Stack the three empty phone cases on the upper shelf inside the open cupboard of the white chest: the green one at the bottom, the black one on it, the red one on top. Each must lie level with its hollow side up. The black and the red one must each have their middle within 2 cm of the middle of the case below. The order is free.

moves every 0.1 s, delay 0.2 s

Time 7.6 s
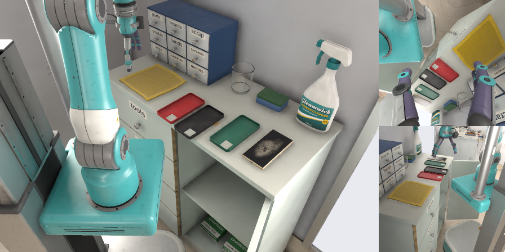C541 R461602442500600500501500600106t500437622i510562623m490562623e455544376

hold
R500502500
R500509500e500509500
R500517500e500518500
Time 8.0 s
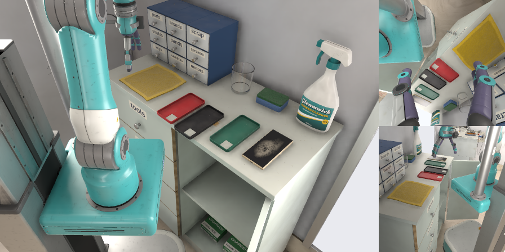C541 R461603442500600500501500600106t500437622i510562623m490562623e455544376

R500523500e500523500
R500527500e500522500
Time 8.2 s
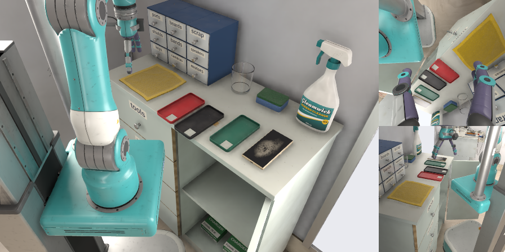C541 R461606442500600500501500600106t500437622i510562623m490562623e455548376

R500525500e500521500
R500522500e500521500
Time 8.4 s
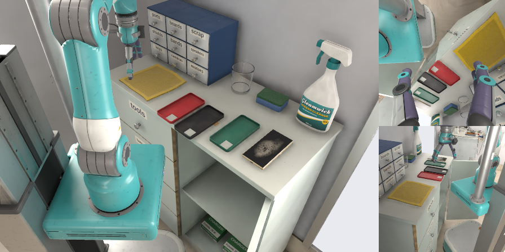C541 R461612442500600500501500600106t500437622i510562623m490562623e455552376

R500520499e500521500
R500519499e500521499
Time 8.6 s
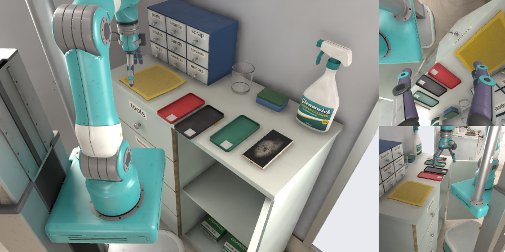C541 R461617442500600500501500600106t500437622i510562623m490562623e455557376

R500514500e500521500
hold
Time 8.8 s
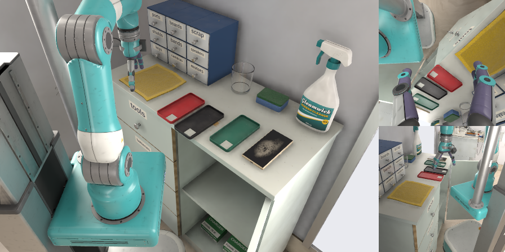C541 R461621442500600500501500600106t500437622i510562623m490562623e455561376

hold
hold
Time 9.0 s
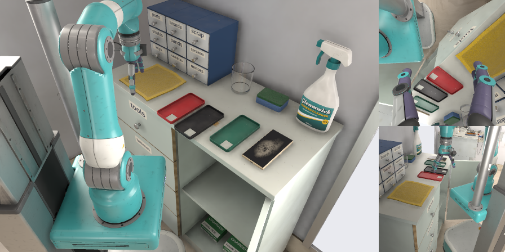C541 R461623442500600500501500600106t500437622i510562623m490562623e455565376

hold
hold
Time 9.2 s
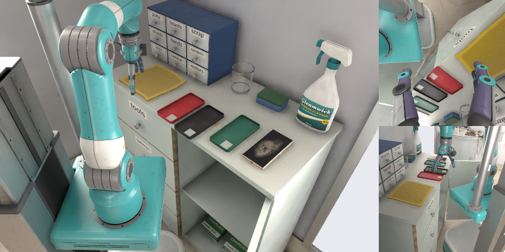C541 R461623442500600500501500600106t500437622i510562623m490562623e455564376

R506502498500498500500t500505500i500495500m500495500
R513505495500495500500t500509501i500493501m500493501
R523509492500490500500t500508503i500494502m500494502
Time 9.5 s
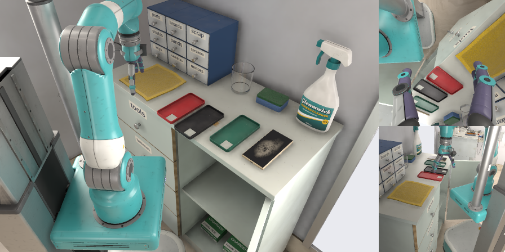C541 R461623442500600500501500600106t500437622i510562623m490562623e455564376

R531512489500485500500t500501499i500499499m500499499
R537514487500483500500t500501499i500498499m500498499
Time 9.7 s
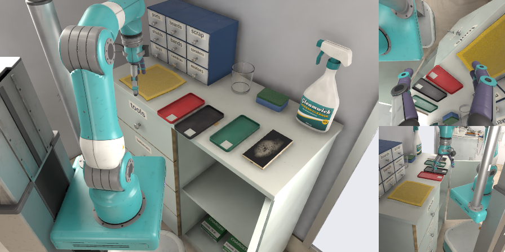C541 R465624440500600500496500600100t500443623i510557624m490557624e456564375

R539515486500483500500t500500498
R539516486500482499500t500502499i500497499m500497499
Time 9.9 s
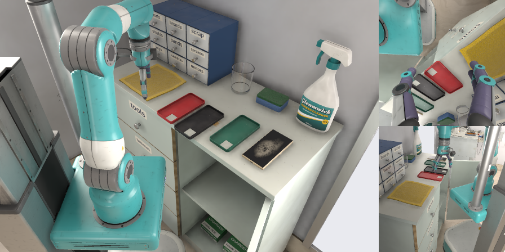C541 R472627438500600500484500599098t500444624i510556624m490556624e457564374

R539516486500482499500t500503501i500497501m500497501
R539515486500482499500t500515502i500488502m500488502
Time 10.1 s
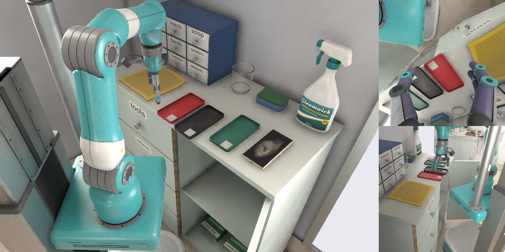C541 R481630435499600500472500596095t500445623i510554623m490554623e459564374

R540515486500482499500t500502500i500497500m500497500
R539515486500482499500t500509501i500492501m500492501
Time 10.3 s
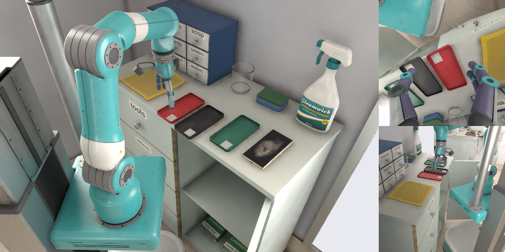C541 R489634433499600500459499591091t500447623i510552624m490552624e460564375

R537515487499483499500t500497499i500502499m500502499
R531512490499486499500t500495499i500505499m500505499
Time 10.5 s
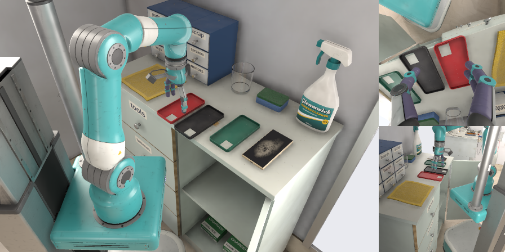C541 R498637430499600501447499585081t500452624i510547624m490547624e463565377

R524509492500489499500
R516506494500493499500t500496499
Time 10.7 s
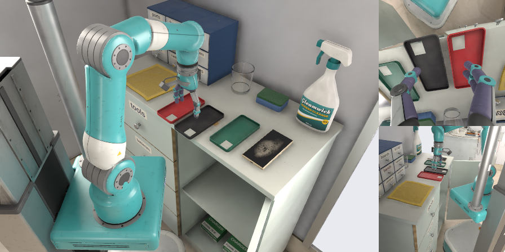C541 R505640427500600500438500578080t500453624i510547624m490547624e466566378

R509504497500496500500
R505502499500497500500
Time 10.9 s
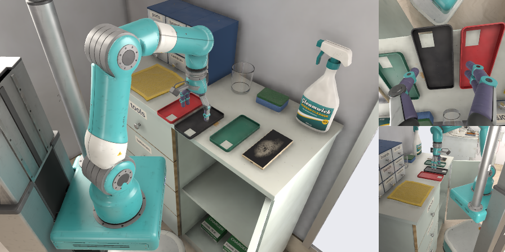C541 R510642426500600500432500573088t500448623i510551624m490551624e468566379

R503501499
hold
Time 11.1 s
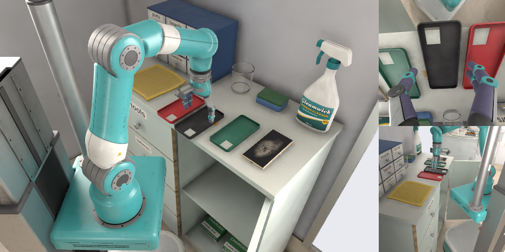C541 R511642426500600500430500572089t500448623i510551623m490551623e469566379

hold
hold
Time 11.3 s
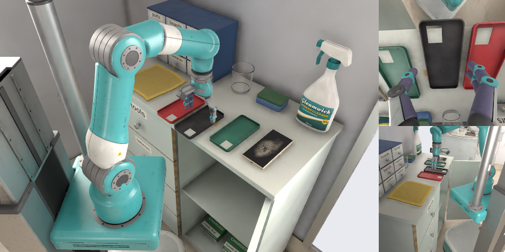C541 R512642425500600500429500571090t500448622i510552623m490552623e469566379

R501504499
R501508499
R502513499500501500500
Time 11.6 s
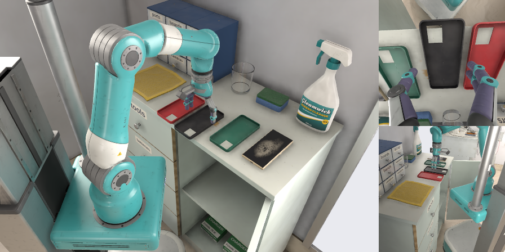C541 R512643425500600500430500571090t500447622i510552623m490552623e469566379

R502515499
R503511498
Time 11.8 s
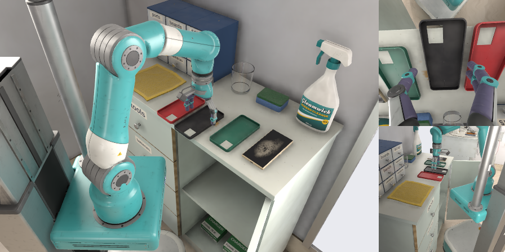C541 R512645425500600500430500571090t500447622i510552623m490552623e470567380

R503506497
R502504498
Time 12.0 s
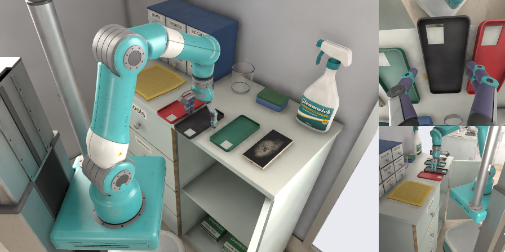C541 R513648425500600500430500572090t500447622i510552623m490552623e471567381

R501503499
R500502500
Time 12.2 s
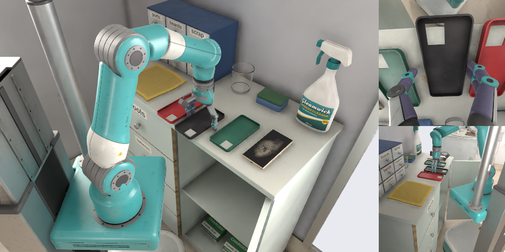C541 R513649424500600500430500572090t500447622i510552623m490552623e471567381

hold
hold
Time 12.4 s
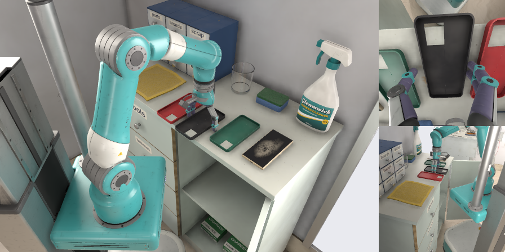C541 R514650424500600500430500572090t500447622i510552623m490552623e471567381

hold
Rt500509500i500492500m500492500
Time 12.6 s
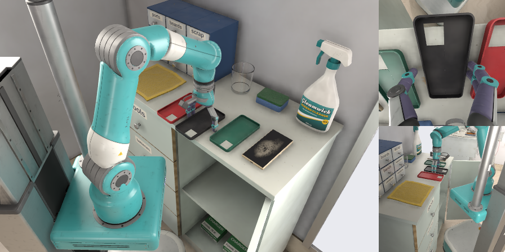C541 R513650424500600500430500572090t500447622i510552623m490552623e471567381

Rt500513500i500489500m500489500
Ri500489500m500489500
Rt500505500i500496500m500496500
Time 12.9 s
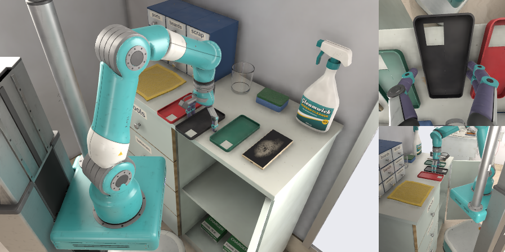C541 R513650424500600500430500572082t500452623i510548623m490548623e471567381

Rt500497500i500499500m500499500
Rt500502501i500496501m500496501
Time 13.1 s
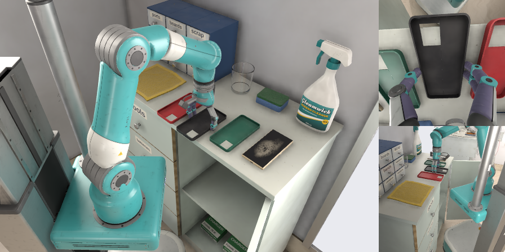C541 R513650424500600500430500572075t500455622i510544623m490544623e471567381

Rt500506501i500494501m500494501
hold
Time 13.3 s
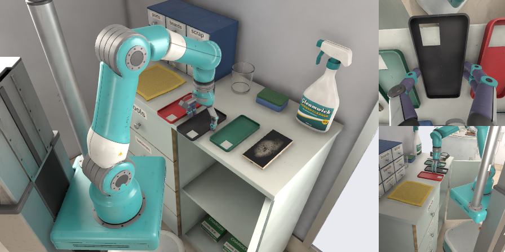C541 R513650424500600500430500572076t500454623i510544623m490544623e471567381

Rt500510500i500492500m500492500
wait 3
R500495500
R501490499
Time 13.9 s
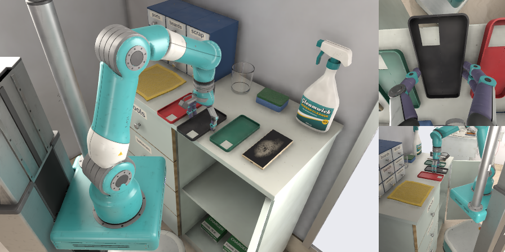C541 R513650424500600500430500572074t500455623i510543624m490543624e471567381

R505485497
R512484494
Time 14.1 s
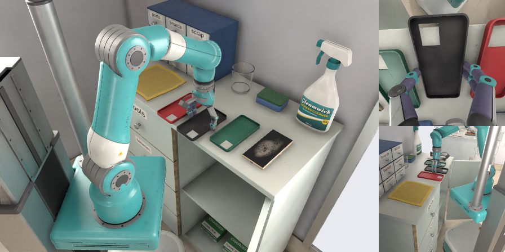C541 R513648424500600500430500572074t500455623i510543624m490543624e471567380

R523489489
R534496484
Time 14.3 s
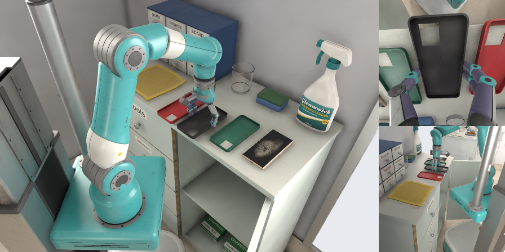C541 R515645423500600500430500572074t500455623i510543624m490543624e471567380

R539500482
R538501482500499500500
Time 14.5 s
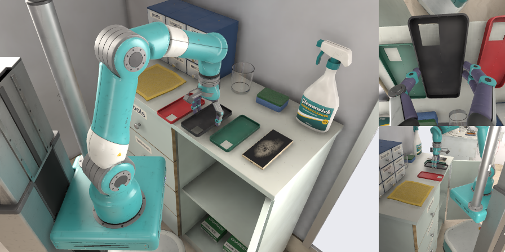C541 R521643421500600500430500572074t500455623i510543624m490543624e474568380

R530502486
R522503489
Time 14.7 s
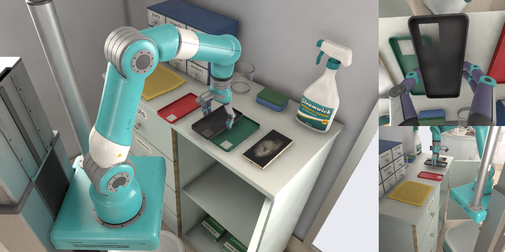C541 R529643417499600500430499572074t500455623i510543624m490543624e479569380

R514504493
R509504496
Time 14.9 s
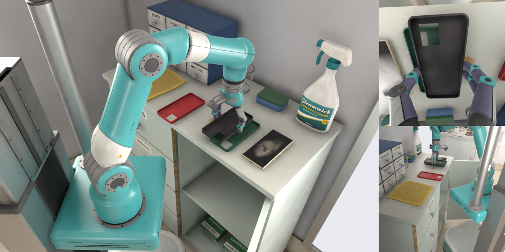C541 R535644415499600500430499571074t500455623i510543624m490543624e482571381

R505503498
R503501499
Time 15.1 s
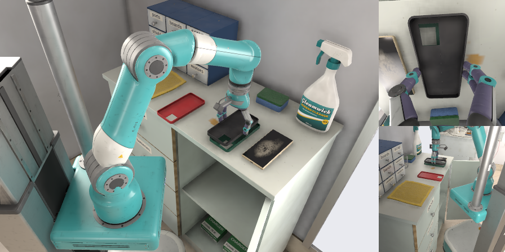C541 R538645413499600500430499571074t500455623i510543624m490543624e484571381

R501500499500500499500
hold
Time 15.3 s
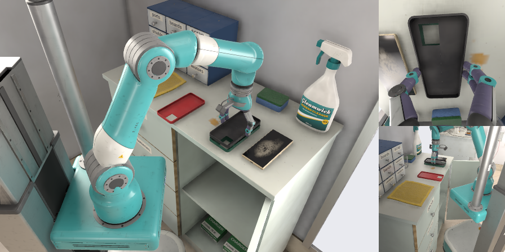C541 R539645413500600500430499571074t500455623i510543624m490543624e484572381

hold
hold
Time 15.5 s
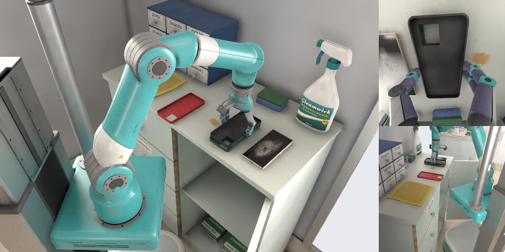C541 R539645413500600500430500571074t500455623i510543624m490543624e484571381

R500503500
R500505500
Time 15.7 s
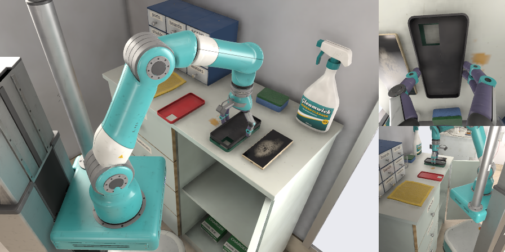C541 R539645413500600500430500571074t500455623i510543624m490543624e484571381

R500505500
R500504500t500507500i500495500m500495500
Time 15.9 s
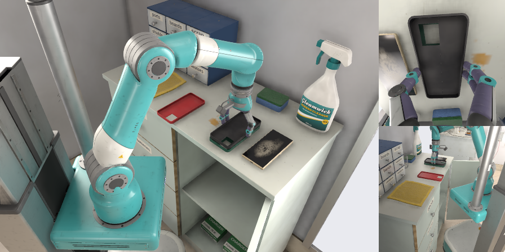C541 R539646413500600500430500571074t500455623i510543624m490543624e484572381

Rt500502500i500498500m500498500
Rt500499500i500501500m500501500
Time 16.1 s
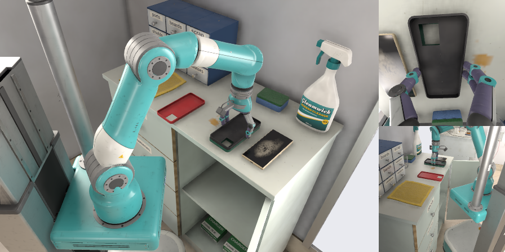C541 R539647413500600500430500571074t500455623i510543624m490543624e484572381

Rt500498500i500502500m500502500
Rt500497500i500503500m500503500
Rt500496500i500504500m500504500
